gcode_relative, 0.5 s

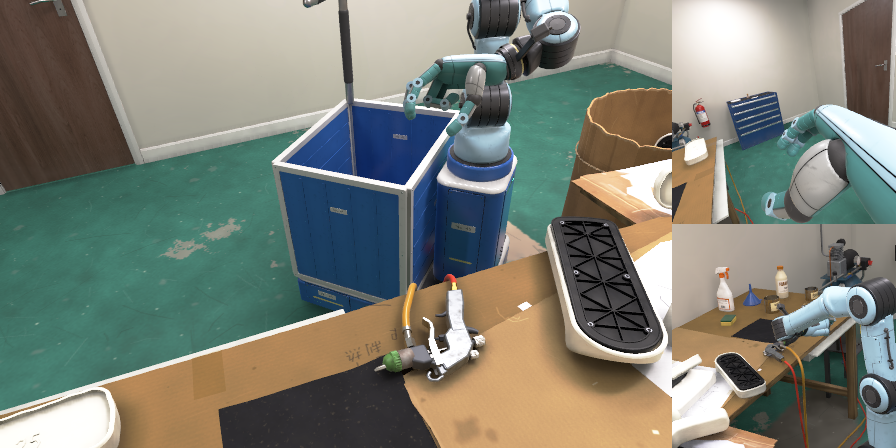R 271 -568 230, -22 -76 -61, -96 5 29, 63, tips 18 15 148, 28 96 149, 7 96 149, -12 48 79, -25 47 71. Camera 514 -1341 604, -42 68 -60, 88 46 -9

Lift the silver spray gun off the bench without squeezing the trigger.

G91 G1 X43.1 Y-79.7 Z-15.0 A9.3 B2.3 C17.5 S63.7
